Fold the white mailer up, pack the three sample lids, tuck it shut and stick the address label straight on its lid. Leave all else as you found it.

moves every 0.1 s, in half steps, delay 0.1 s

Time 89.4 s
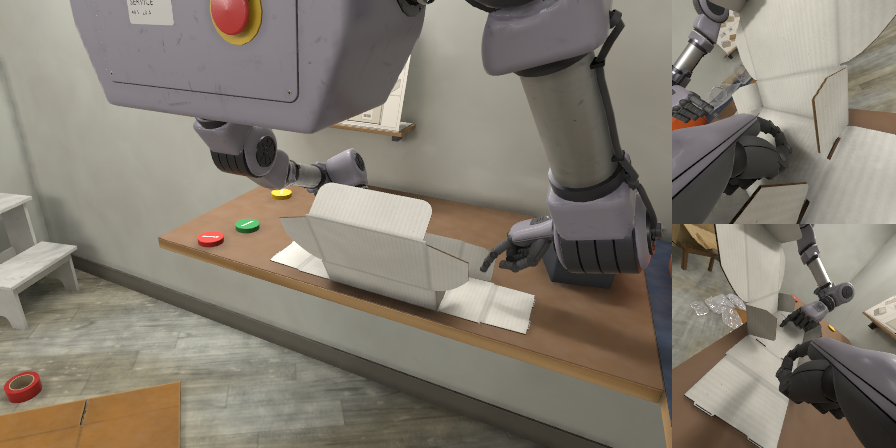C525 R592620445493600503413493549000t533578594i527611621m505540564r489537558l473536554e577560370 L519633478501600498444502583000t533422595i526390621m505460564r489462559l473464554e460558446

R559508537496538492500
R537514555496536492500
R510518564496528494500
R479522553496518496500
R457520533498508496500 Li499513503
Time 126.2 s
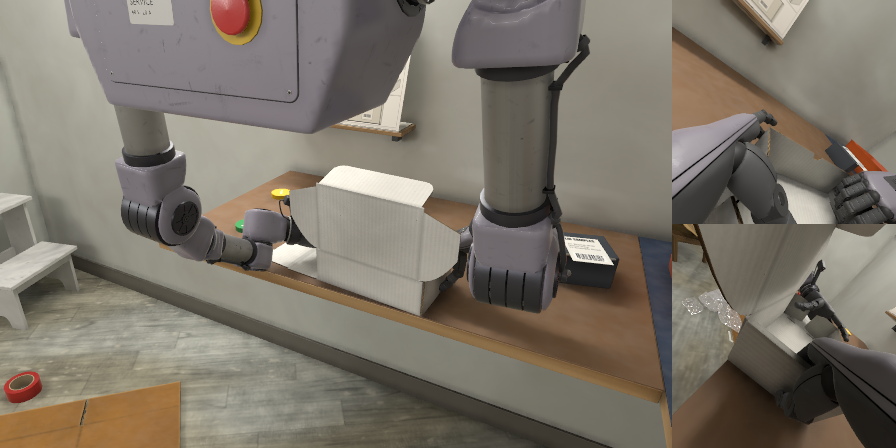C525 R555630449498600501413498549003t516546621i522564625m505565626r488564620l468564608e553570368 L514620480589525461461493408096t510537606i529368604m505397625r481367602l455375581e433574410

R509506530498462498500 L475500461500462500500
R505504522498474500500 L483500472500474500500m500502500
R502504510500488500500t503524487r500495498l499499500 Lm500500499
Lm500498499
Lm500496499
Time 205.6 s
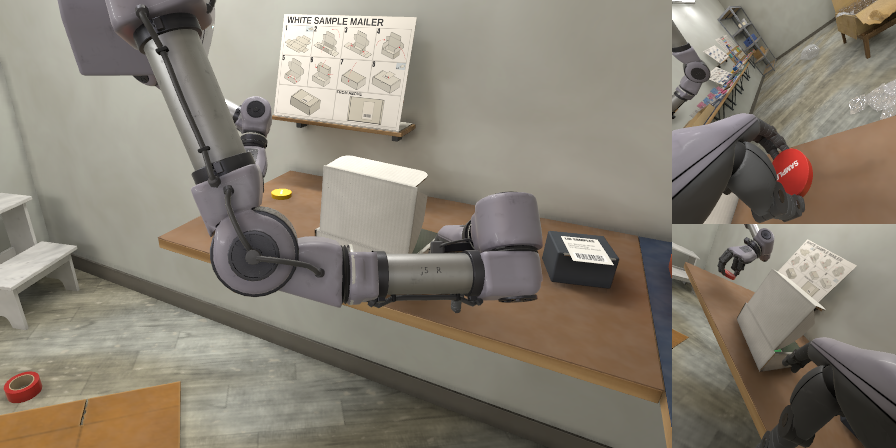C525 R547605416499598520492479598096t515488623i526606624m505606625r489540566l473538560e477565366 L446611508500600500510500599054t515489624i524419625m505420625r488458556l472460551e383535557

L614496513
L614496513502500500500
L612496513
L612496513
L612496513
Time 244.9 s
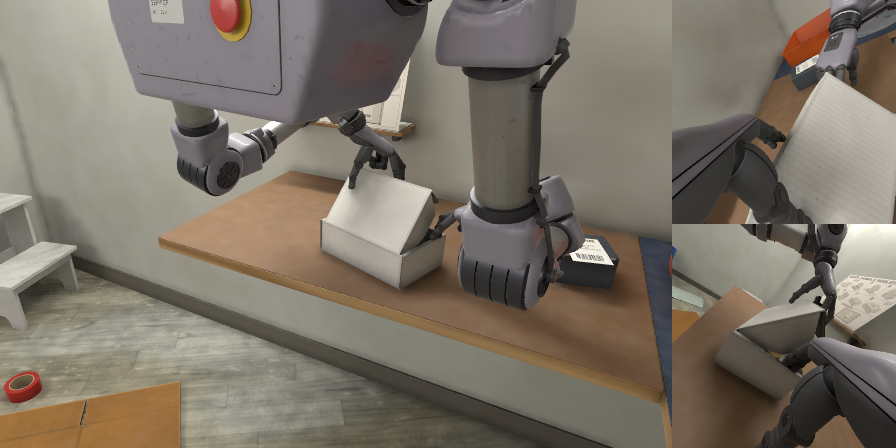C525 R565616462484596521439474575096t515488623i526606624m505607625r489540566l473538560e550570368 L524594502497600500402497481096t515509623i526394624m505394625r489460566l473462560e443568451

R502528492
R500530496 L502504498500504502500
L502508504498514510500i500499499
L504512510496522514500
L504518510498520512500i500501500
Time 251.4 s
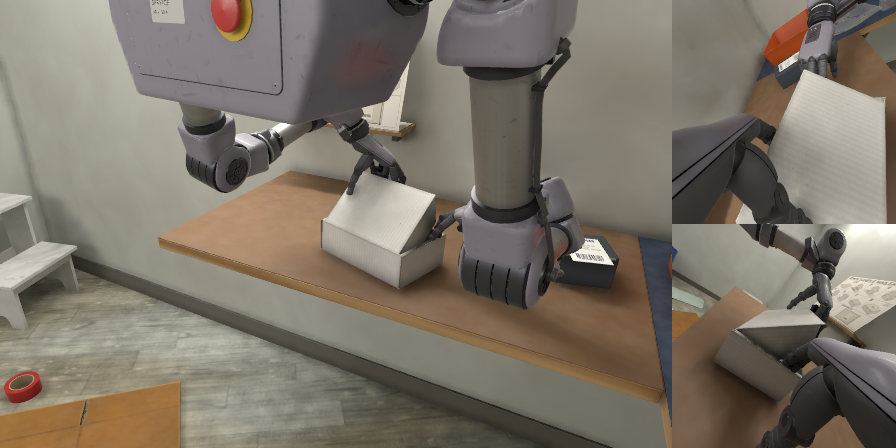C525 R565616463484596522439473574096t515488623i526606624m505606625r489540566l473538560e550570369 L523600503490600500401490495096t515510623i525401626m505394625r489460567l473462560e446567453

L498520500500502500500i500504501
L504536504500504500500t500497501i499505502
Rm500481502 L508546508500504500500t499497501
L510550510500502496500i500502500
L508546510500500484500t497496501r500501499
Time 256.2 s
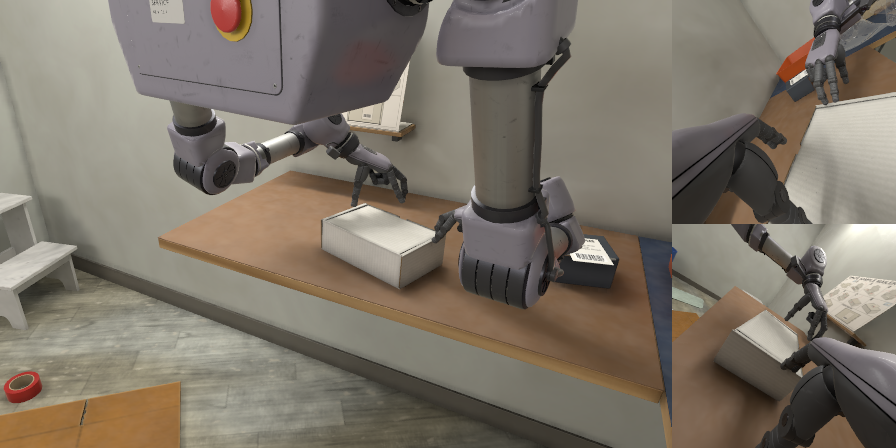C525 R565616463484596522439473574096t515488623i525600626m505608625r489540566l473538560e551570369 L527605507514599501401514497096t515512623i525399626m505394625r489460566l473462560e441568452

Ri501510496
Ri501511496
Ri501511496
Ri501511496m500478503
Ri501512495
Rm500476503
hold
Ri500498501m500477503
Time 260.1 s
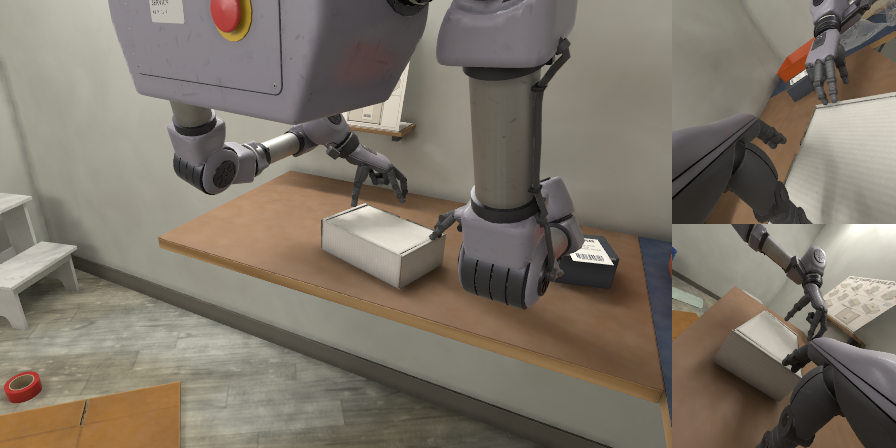C525 R564616463484596522439473574096t515488623i526606624m505606625r489540566l473538560e550570369 L526605507514599501401514497096t515512623i526398626m505394625r489460566l473462560e441568452

hold
hold
Rm500477502
hold
Rm500478503
hold
hold
hold
hold
hold
hold
Rm500478503
hold
hold
Rm500479503
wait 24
Rm500479503
hold
hold
hold
hold
hold
Li500498499
hold
hold
hold
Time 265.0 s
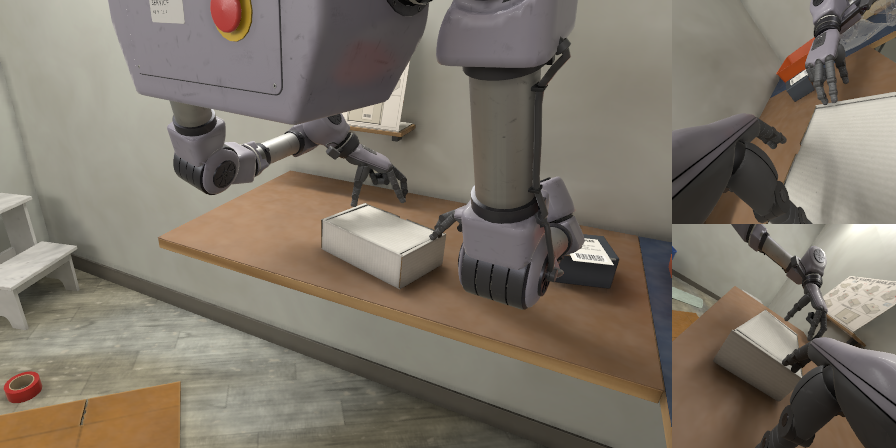C525 R565616463484596522439473574096t515488623i526606624m505606625r489540566l473538560e550570369 L527605507514599501401514497096t515512623i526398626m505394625r489460566l473462560e441568452

hold
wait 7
R500510492 L464504489500512498500
R500490492 L427508480498524494500
R498474494m500481502 L403510476498528494500
R500464500490502494500m500488500 L405510476498528494500
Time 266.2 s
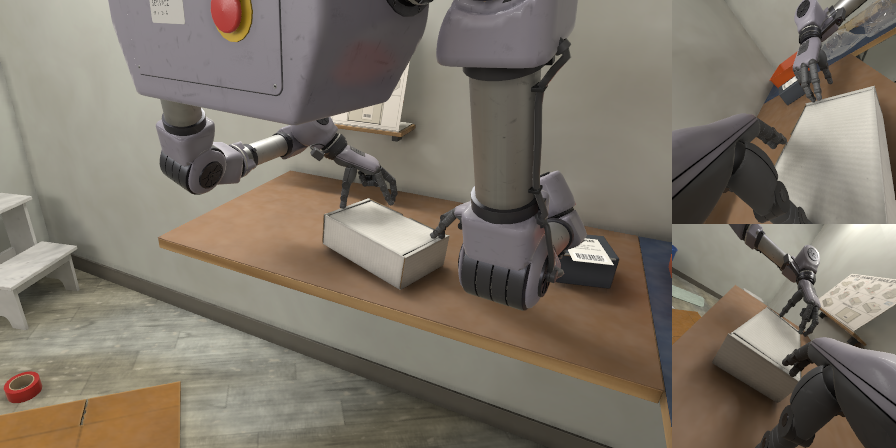C525 R565615462485597520439475575096t515488623i526606624m505599627r489540566l473538560e550570369 L520606505516599499401516505096t515512623i525399626m505394625r489460566l473462560e435567452

R504468520490512494500m500504499 L409510476498530494500
R505480538488524494500m500514499 L411510478498530492500
R503490548486530492500m500517498 L405510478498530494500
R503492546486530492500m500513498 L407510478498528494500
R507492548488532492500 L411514478498528494500
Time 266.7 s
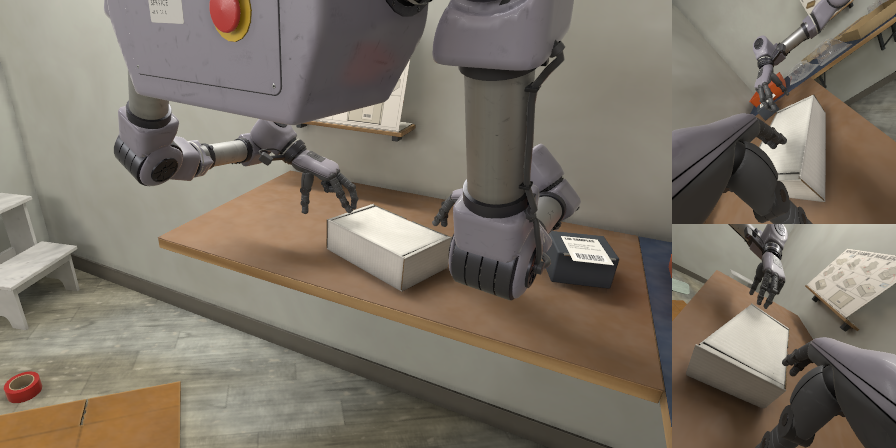C525 R566609469493599511451487586096t515488623i526606624m505602626r489540566l473538560e549570373 L494608498521598493408522532096t515512623i525399626m505394625r489460566l473462560e416563452

R505498546488530492500 L421520480498526494500
R503520536490522494500 L446536487498518496500
R501542522494514496500 L476552497498508500500
R500558508 L498562498
R500560494 L504560504
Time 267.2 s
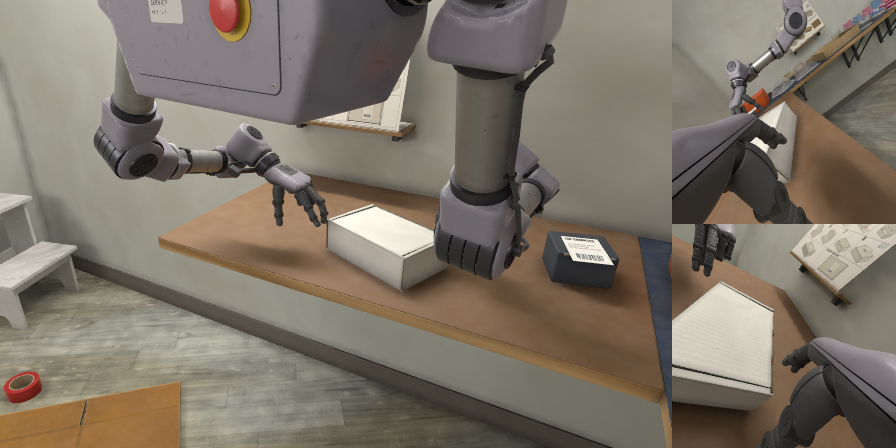C525 R567613478498600503469496595096t515488623i526606624m505606625r489540566l473538560e545568382 L480617495523597488415526545096t515512623i525399626m505394625r489460566l473462560e408560451

R491540466504498500500 L509538532500498500500
R486520436508496502500 L517514560500494500500
R480508420510494502500 L524500575500490500500
R474508417510492504500 L530498575502488502500
R464508421512492506500 L540500571502488502500
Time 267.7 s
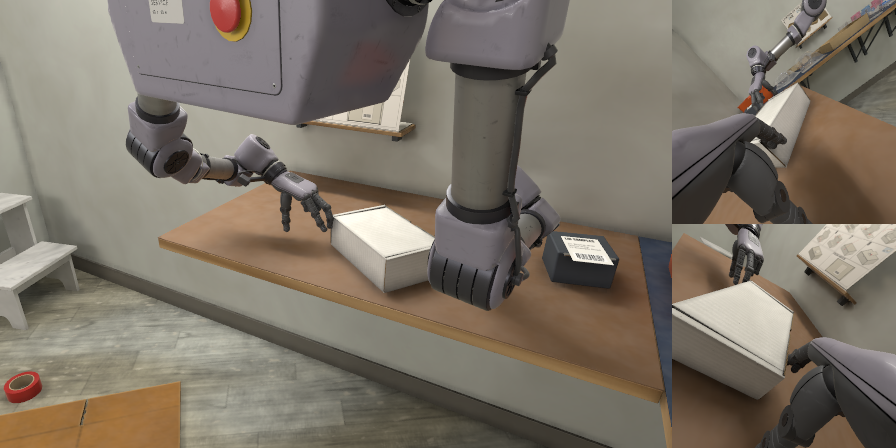C525 R564621465498600508466491594096t515488623i526606624m505606625r489540566l473538560e542571371 L484623507524596488413527541096t515512623i525399626m505394625r489460566l473462560e419561458

R456508425512492506500 L550500565502488502500
R444508433510492506500 L559500557500490500500
R435508444510492506500 L567500548500488500500
R427508456512492506500 L573500538502488500500
R431502466510492506500 L571496528502488502500
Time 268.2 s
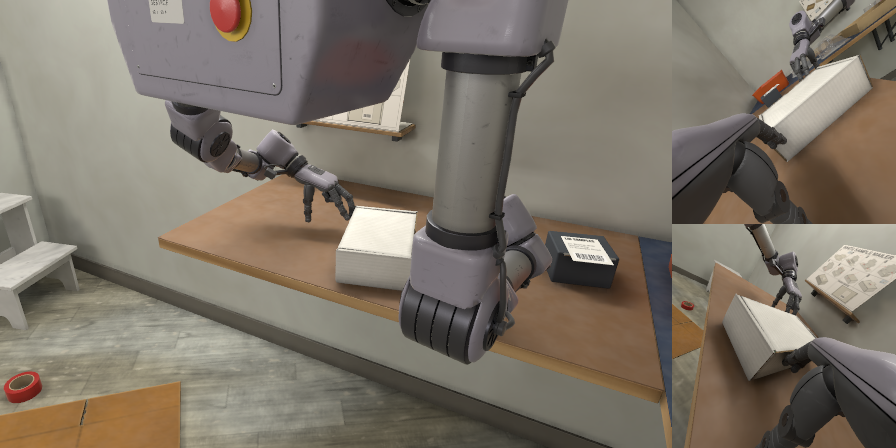C525 R552622450493598517461481590096t515488623i526605624m505606625r489540566l473538560e531574351 L497623521525596490409527533096t515512623i525399626m505394625r489460566l473462560e436557470

R459480475506494504500 L539474521m500499500
R500450484 L500448518
R514426492 L484426512
R510422496 L490422504
R504448498 L496448500
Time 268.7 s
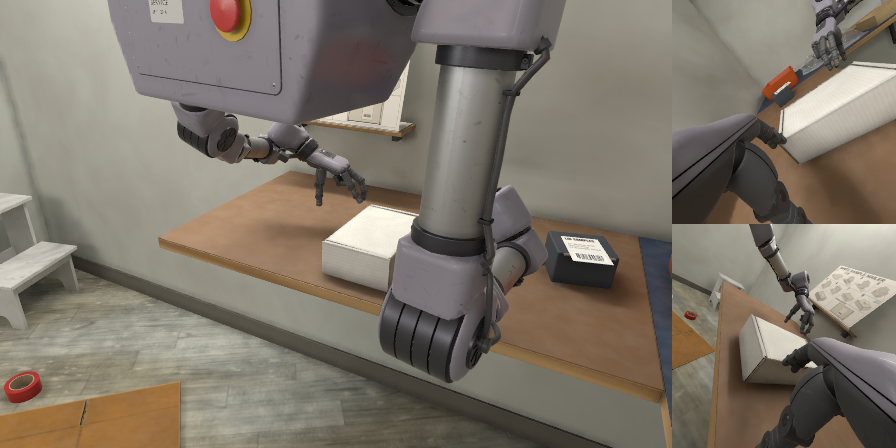C525 R544614444490597522458476588096t515488623i526606624m505606625r489540566l473538560e525574344 L504614527524597493408525528096t515512623i526399626m505394625r489460566l473462560e438556472

R502478500 L498478500
hold
hold
hold
hold
hold
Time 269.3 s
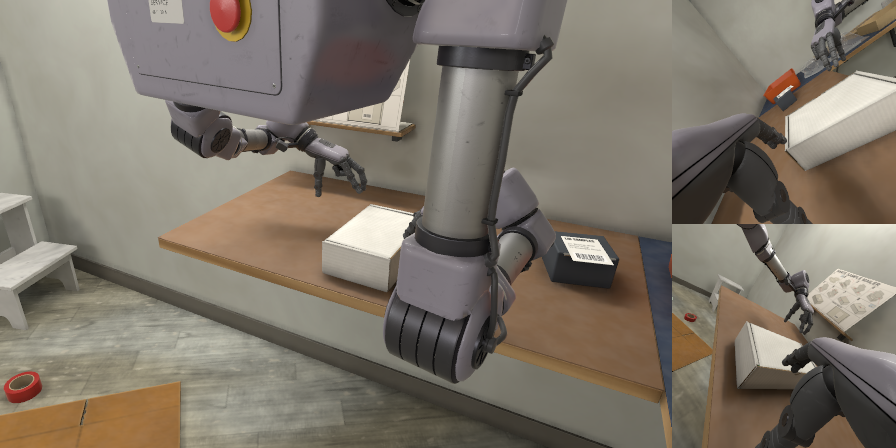C525 R545607444490597522458476588096t515488623i526606624m505606625r489540566l473538560e526574344 L503607526524597492408526529096t515512623i526398626m505393625r489460566l473462560e435556472

hold
hold
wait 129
R521496477514506504500t500508502i500498501m500497500 L512494498500506500500t500492502i500502501m500503500
R541492455528514507500t500511501i499494501m500494500 L524488493500512500500t500490502i499506501m500506500
R554492437534518509500t500514501i499491501m500491500 L532484489500514500500i499509500m500510500
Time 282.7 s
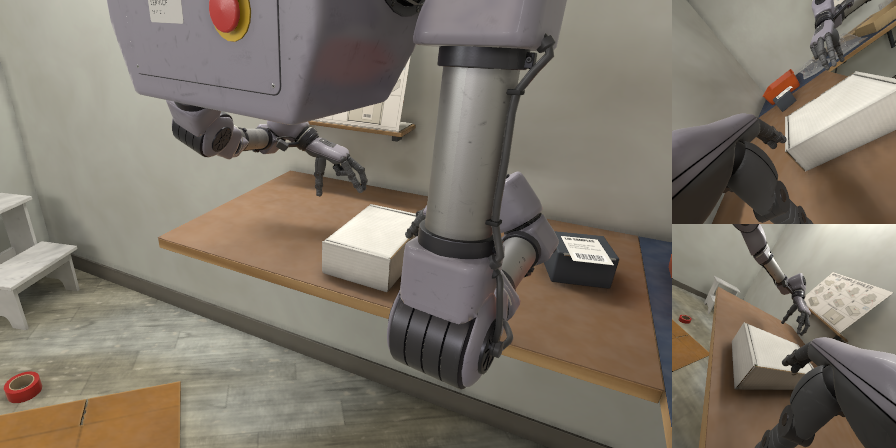C525 R545606443489596525460473587096t515489623i526605624m505606625r489540566l473538560e527573342 L504607527524597492408525530096t515511623i526397625m505394625r489460566l473462560e436556472

R554492439534518511500t500512500i499490500m500490500 L530486487500514500500t500495500i499510500m500511500
R551494445534518511500t499511500m500489500 L526484493500514500500t500497500i500502499m500510500
R553494443534518509500t499511500i499494499m500489500 L530484493500514500500t500497500i500502500m500505500
R553496441534518509500t500511500i499492500m500489500 L530484491500514500500t500496500i500502500m500503500
R551496443534518509500t500512500i499490500m500489500 L528484491500514500500t500498500i500502500
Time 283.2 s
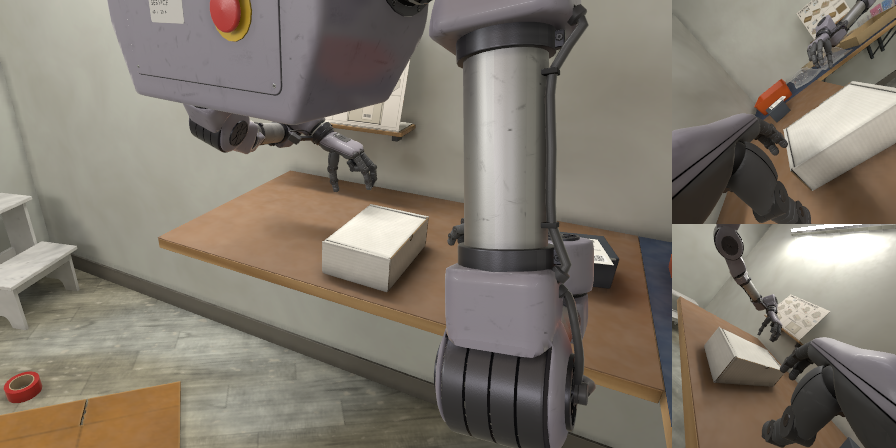C525 R560603428487581557478442578064t515510624i525591625m505589625r489540566l473538560e533567318 L512603524523597489413525542078t516500625i525407625m505408625r489460566l473462560e443554475

R551496443534520507500i499489500m500489500 L528484491500514500500t500492501i500505501m500505500r500499498l500500498
R553494445534522507500t500502500i499489500m500489500 L530484491500514500500t499499500i500501500m500501500r500499500l500501500
R554494439530526505500t500501500i499490500m500495500 L530486491500514502500t500497500i500502500m500502500l500501500
R554492439526532503500t500501500i500495500m500496500 L530484491500516502500t500492500i500504500m500504500r500500498l500500499
R551492443518536500500 L528484491500514500500t500501500i500499500m500498500r500501500l500499500
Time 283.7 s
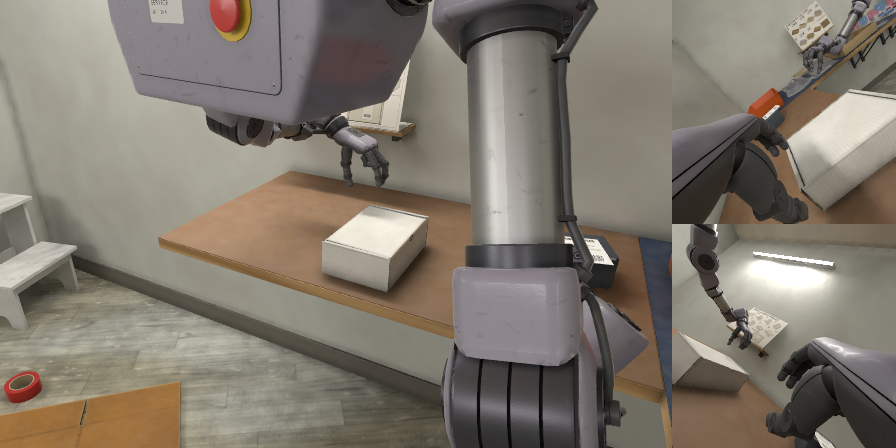C525 R572601415493563578494422562041t515519624i523576626m505574625r489540566l473538560e532562308 L519599521521597487418525552070t515496625i524410626m505411625r489459566l473463559e451551477

R551492445512540498500t501510498i500496499m500493498r500500498l500500498 L528484491500514500500
R549490447508540496500t500501500i500499500m500499500r500501500l500499500 L528486491500514500500t500506499m500496500
R549490447506540496500m500501500r500500501l500500501 L530486491500514500500t500503499r500500501l500500501
R549490447506542496500r500500501l500500501 L530484491500514500500
R549490447508542496500 L530484489500516500500
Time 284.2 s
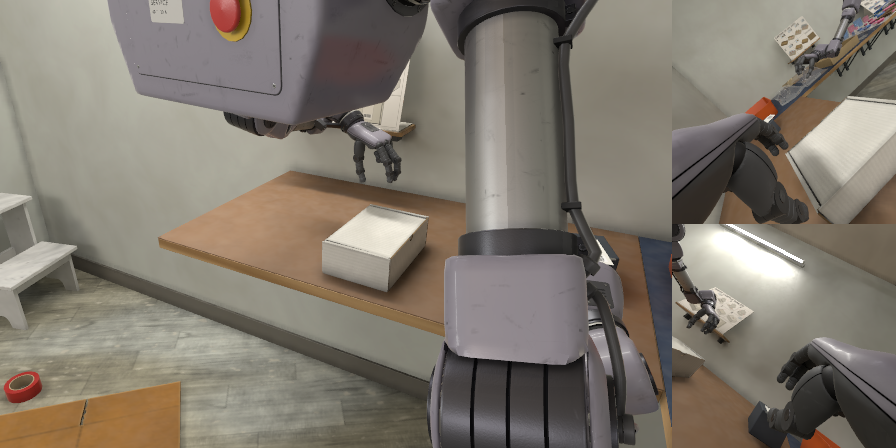C525 R587598400523553581513415552035t515522624i523573625m505572625r489540566l473537560e527556299 L527595519519597484426525563072t515497624i524410626m505409625r489460566l473462559e459547480

R547490449508540496500 L528484491500514502500
R547490449508542498500 L530484491502514500500
R547490449506542498500 L530484491502514500500
R547490449506542496500 L528486489500514500500
R547490451506540496500 L528484491500514502500
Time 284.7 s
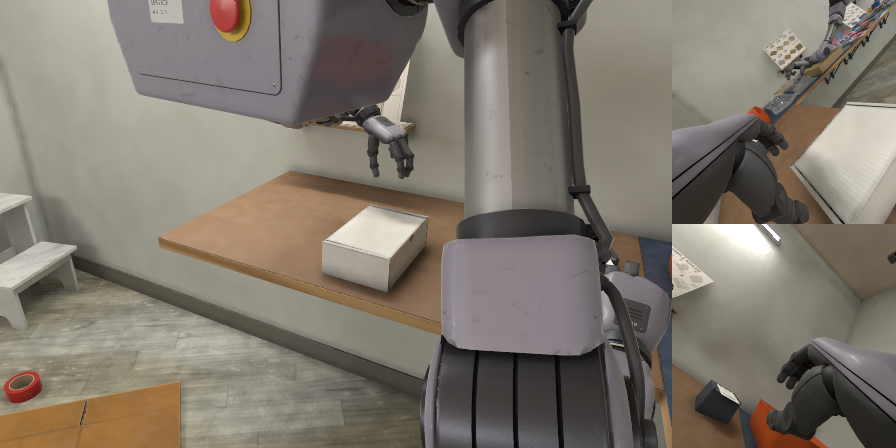C525 R600595386551547572527412539037t515521624i523573626m505573625r489540566l473538560e524551293 L534591516517597482435524572072t515497624i524410626m505409625r489460566l473462560e467542482

R545490453506538498500 L526486491500514500500
R529494469504526498500 L520490494500510500500
hold
R500502498
hold
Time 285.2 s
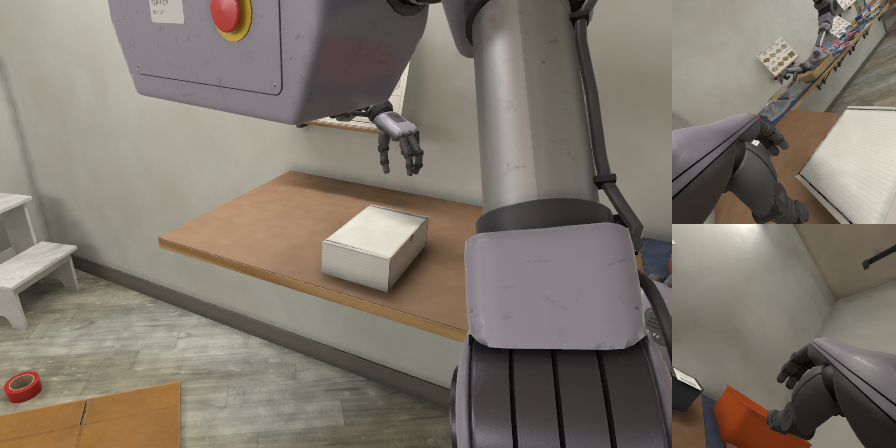C525 R608593378566544561532410529037t515521624i523573626m505573625r489540566l473538560e527548290 L538589514515597481441524577072t515497624i524410626m505409625r489460566l473462560e474536484

L500500500
B500497507
B500491519
B501483534
B502475547
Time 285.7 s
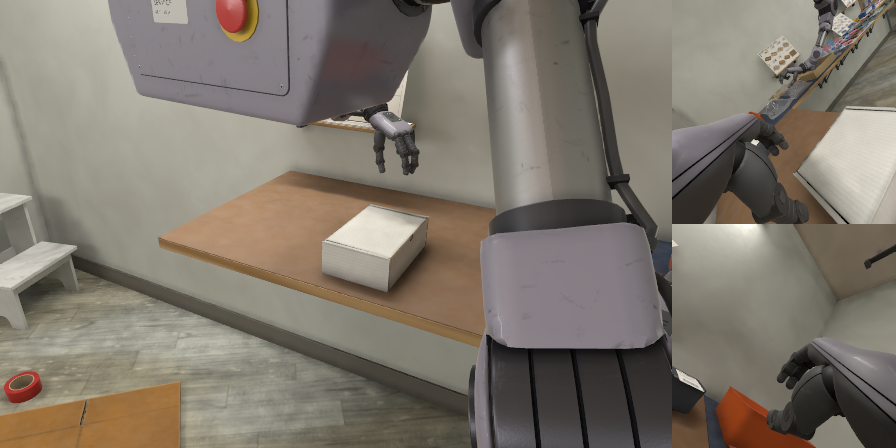C525 R610593381564544563531410530037t515521624i523573626m505573625r489540566l473538560e530548290 L535589515515597482438524575072t515497624i524410626m505409625r489460566l473462560e472536483

B502470558
B502466567
B503462574
B504459579
B504459580
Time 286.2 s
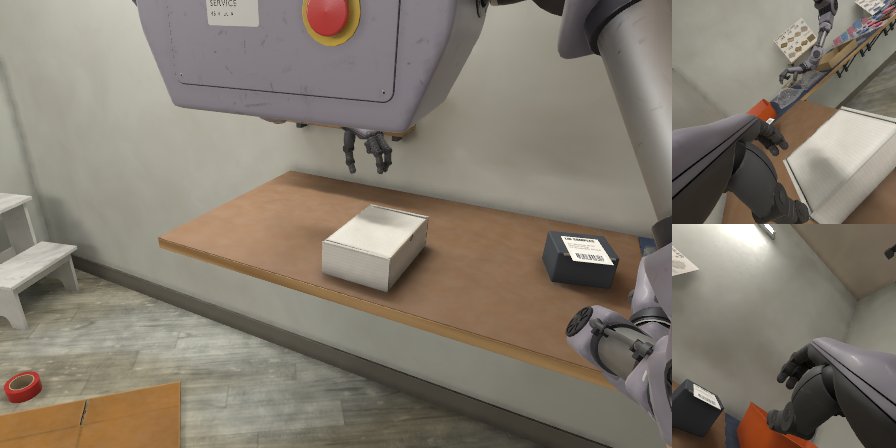C525 R620593402549544576524410537037t515521624i523573626m505573625r489540566l473538560e560548295 L517589516519597486423524559072t515497624i524410626m505409625r489460566l473462560e464536471

B503461577
B503462575
B503466567
B502470559
B501476547
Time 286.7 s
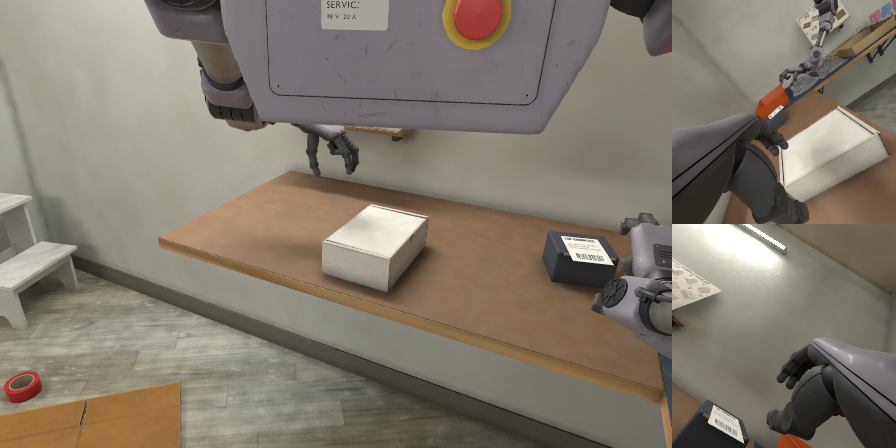C525 R626593425529543585514410541037t515521624i523573626m505573625r489540566l473538560e597548309 L499589512522597491411524539072t515497624i524410626m505409625r489460566l473462560e457536454

B501483533
B501491519
hold
hold
hold
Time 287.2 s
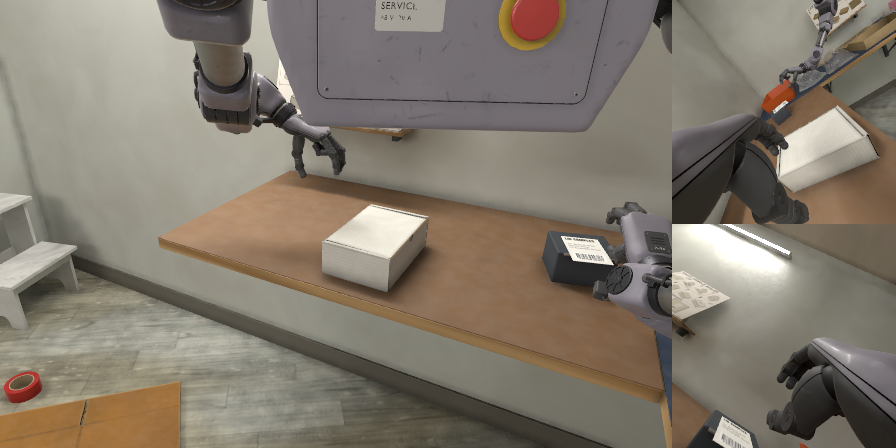C525 R627593437520544588509410542037t515521624i523573626m505573625r489540566l473538560e610548318 L491589509523597493407524529072t515497624i524410626m505409625r489460566l473462560e455536446

hold
hold
hold
R504544510t500502500i500498500m500499500
R507586524t500505500i500495500m500495500
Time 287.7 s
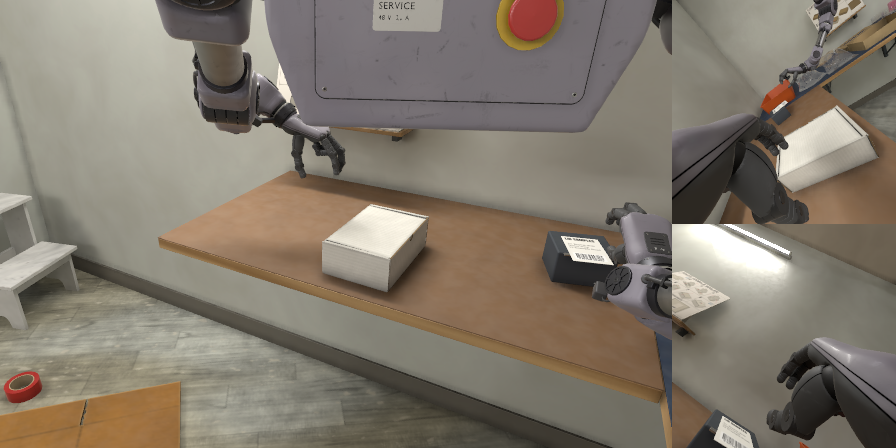C525 R627594436520543588509410542037t515521624i523573626m505573625r489540566l473538560e610548318 L491589509523597493407524529072t515497624i524410626m505409625r489460566l473462560e455536447

R505596540
R507578546i500498500m500499500
R513558550t501511498i500494499m500496499r500500498l500500498
R511538552498500500500t500502500i500498500m500499500r500500499l500500499
R509520548t500499500i500501500r500500501l500500501
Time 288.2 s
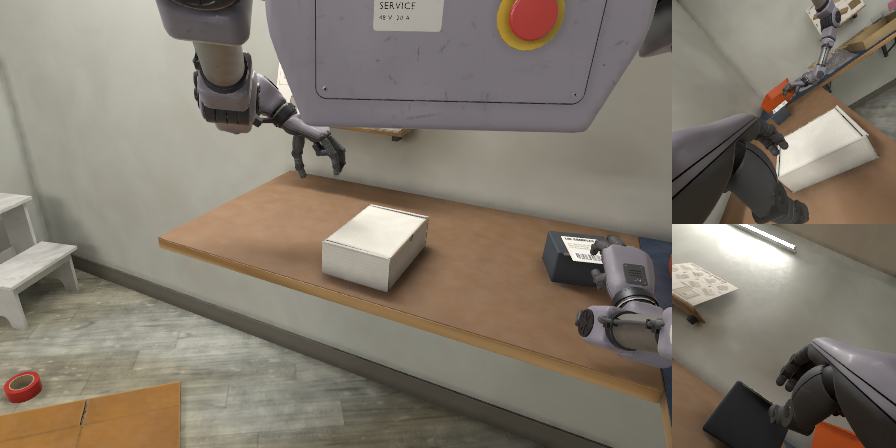C525 R629614447520543588509410542022t515530624i522566625m505568625r489540565l473538559e599563334 L491589509523597493407524529072t515497624i524410626m505409625r489460566l473462560e455536447

R509510540i500503501r500500501l500500501
R507504524i500502500
hold
hold
hold
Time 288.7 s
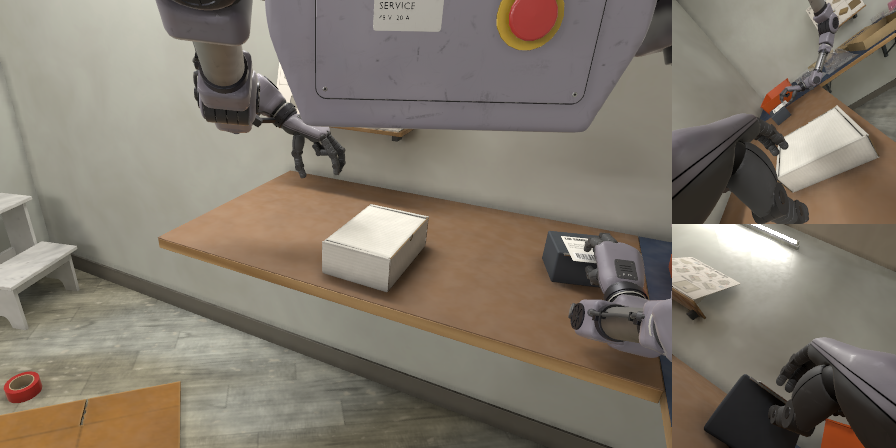C525 R631616454520544588509410543026t515526624i522568625m505567625r489540566l473538559e599567343 L491589509523597493407524529072t515497624i524410626m505409625r489460566l473462560e455536447

hold
Rt500502500i500498500m500499500
Rt500505500i500495500m500496500
hold
Rt500504500i500495500m500495500
Rt500504500i500495500m500495500
Rt500504500i500495500
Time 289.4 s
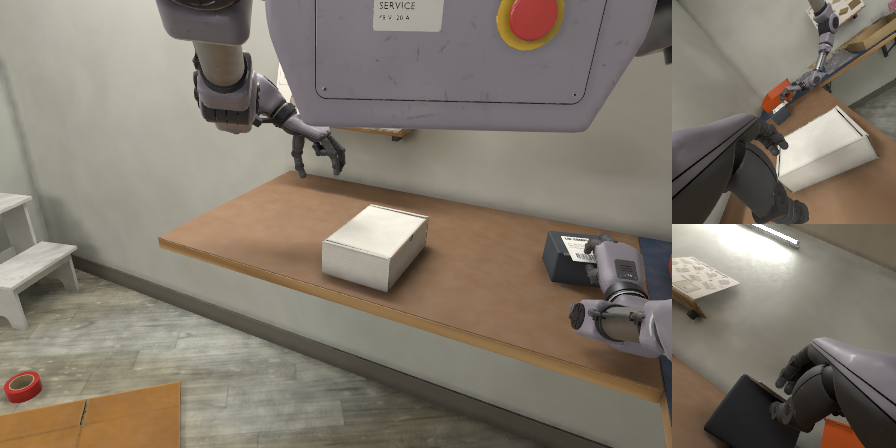C525 R631616454520544588509410543017t515531624i522563625m505563625r489540566l473538559e599567343 L491589509523597493407524529072t515497624i524410626m505409625r489460566l473462560e455536447

Rt500504500i500495500m500495500
Rt500504500i499495500m500495500
Rt500504500i499495500m500495500
Rt500504500i499494500m500495500
Rt500504500m500495500
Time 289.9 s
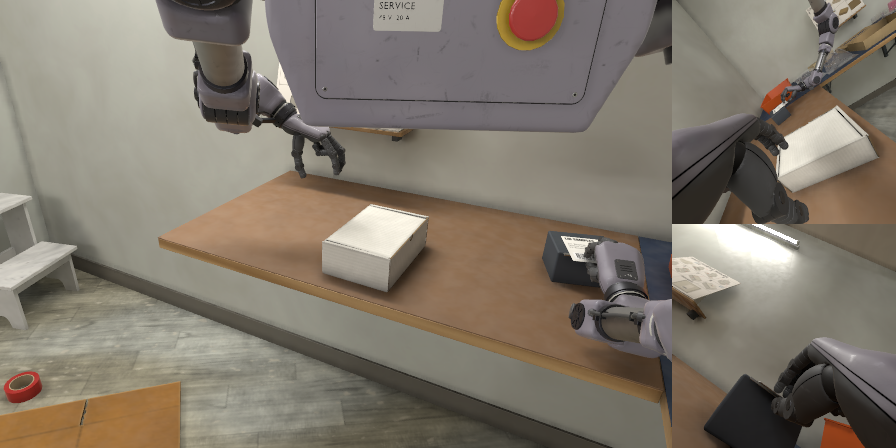C525 R631616454520544588509410543004t515537624i521556626m505556625r489540566l473538559e599567343 L491589509523597493407524529072t515497624i524410626m505409625r489460566l473462560e455536447

Rt500504500i500499499m500499500
Rt500503499i500496499m500499499
Rt501507497i500495498m500497498r500500497l500500498
Ri499494498
Rt501507498i499493498m500495498r500500497l500500497
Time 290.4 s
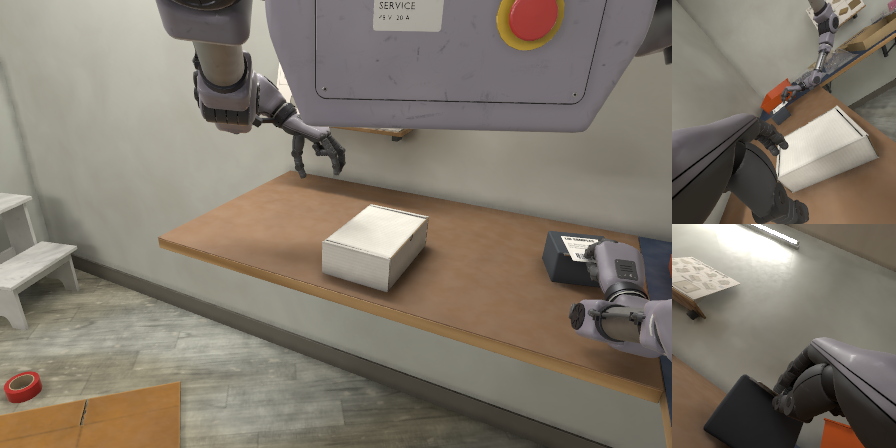C525 R631615454520544588509410543000t515539624i521554626m505554625r489540565l473538559e599566342 L491589509523597493407524529072t515497624i524410626m505409625r489460566l473462560e455536447

Rr500500497
Rl500500498
Rr500500497l500500498
hold
R500500500r500501497l500500498
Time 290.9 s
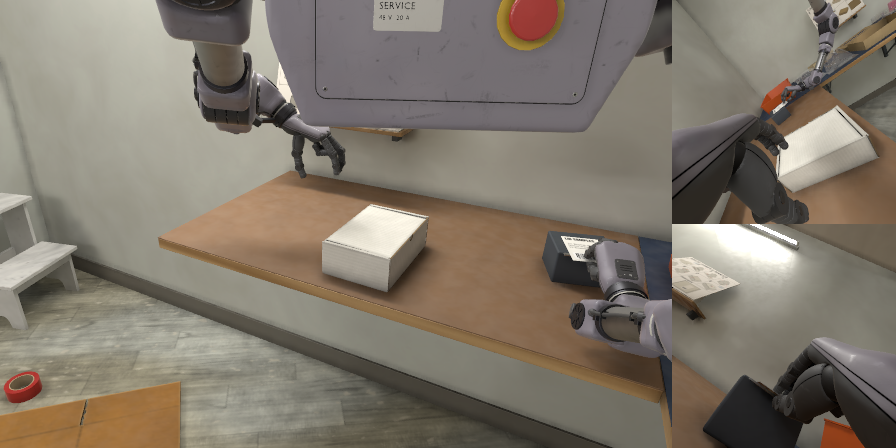C525 R631615454520544588509410543000t515539624i521553626m505553625r489540561l473538555e599566342 L491589509523597493407524529072t515497624i524410626m505409625r489460566l473462560e455536447

R500490500
R500478500
R500466496r500501499l500501499
R500456492
R498442486
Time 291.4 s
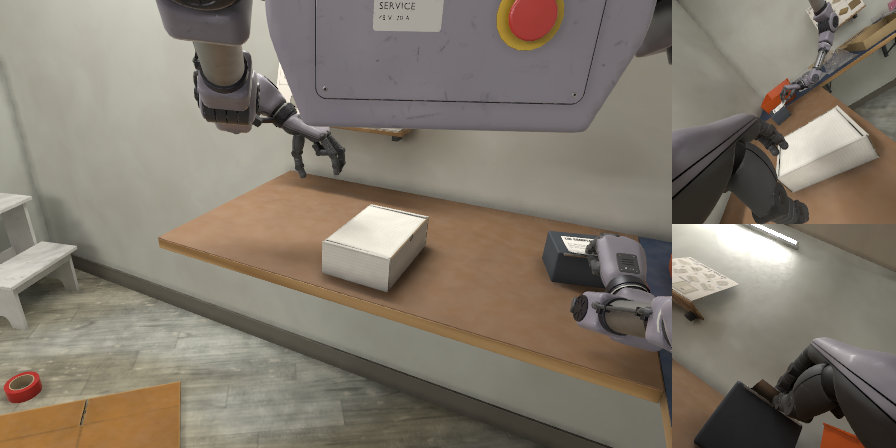C525 R631611454520544588509410543000t515540624i521552626m505552625r488541558l473538553e601565340 L491589509523597493407524529072t515497624i524410626m505409625r489460566l473462560e455536447

R498430484
R495424478m500498499l500501499
R493424472
R493422466
R491424464
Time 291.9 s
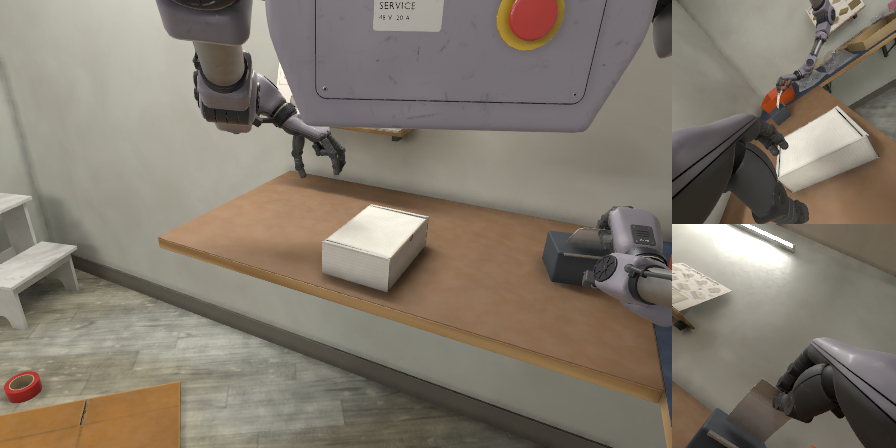C525 R630595449520544587510410543000t515540624i521551626m505552625r488542557l472539552e611554327 L491589509523597493408524529072t515497624i524410626m505409625r489460566l473462560e455536447

R495450476
hold
R498498502
hold
R494502502500496500500
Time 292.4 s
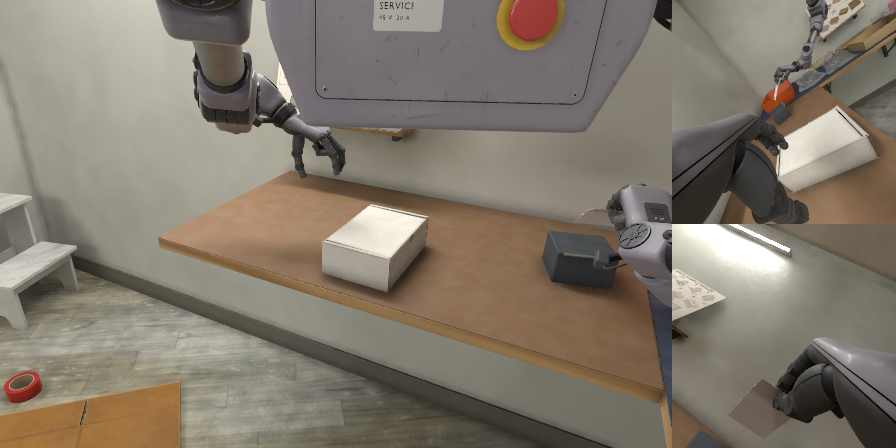C525 R629584444520544588510410543000t515540624i521551626m505552625r488542557l472539552e622543322 L491589509523597493407524529072t515497624i524410626m505409625r489460566l473462560e455536447

R462502517500484500500 L502502500
R427504534502470500500 L502504500
R407504544502462500500 L500504500
R407506544500462502500 L500506498
R407506544498462502500 L504506498
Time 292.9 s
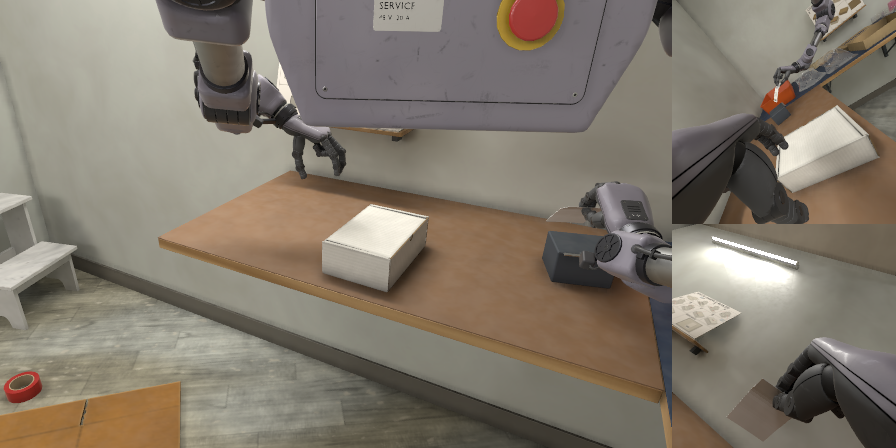C525 R616585450505543590502410543000t515540624i521551626m505552625r488542557l472539552e610552323 L491589509523597493407524529072t515497624i524410626m505409625r489460566l473462560e456536447

R405506546500460500500 L504506498
R399506549500456500500 L502504500
R399506549500456500500 L502506500
R397506549500456502500 L502506500
R397506549500456502500 L502506498
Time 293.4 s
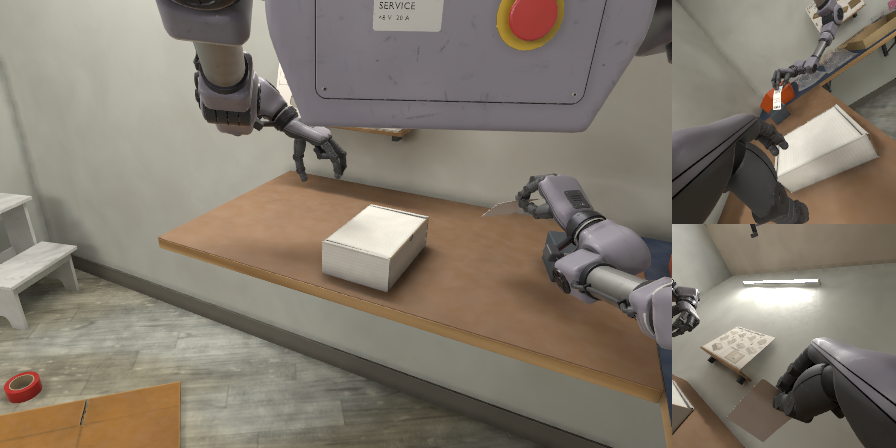C525 R591586462475544586487410542000t515540624i521551626m505552625r488542557l472539552e595565336 L492591508523597493407524529072t515497624i524410626m505409625r489460566l473462560e456536446

R399506551500456502500 L502504498500498500500
R401506550498456500500 L504504498
R401506548498456500500 L502506498
R399506551500456500500 L502506500
R399506551500458500500t500507498m500499500 L502506500
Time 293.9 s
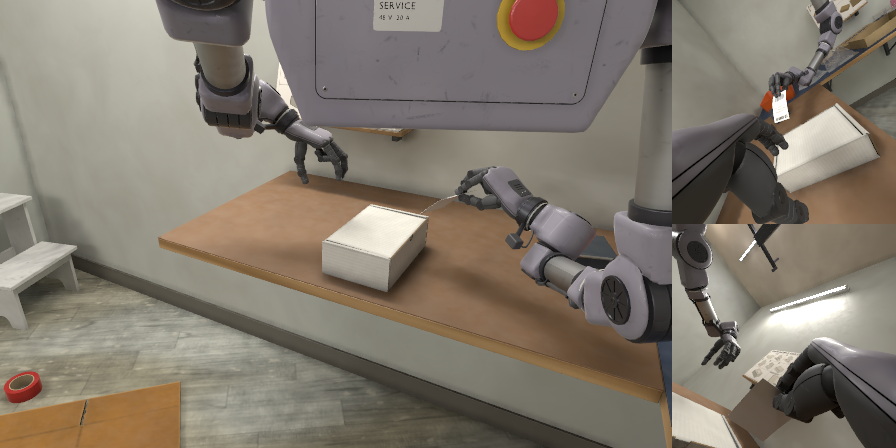C525 R564588474446544572473410535000t515540624i521551626m505552625r488542557l472539552e587573357 L493592508523597493407524529072t515497624i524410626m505409625r489460566l473462560e456537446

R397504553498458500500 L504504498
R397504553498456500500 L502504498
R399504551500458500500 L502506498
R429502534500470500500
R468500515
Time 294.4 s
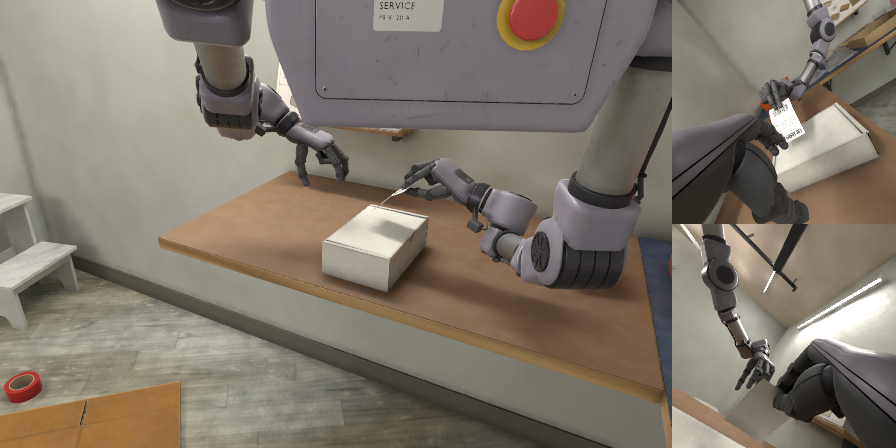C525 R540589485426544551464410525000t515540624i521551626m505553625r488542557l472539552e578573385 L493593508523597493407524529072t515497624i524410626m505409625r489460566l473462560e457537446

hold
hold
hold
B500501500
B501502500
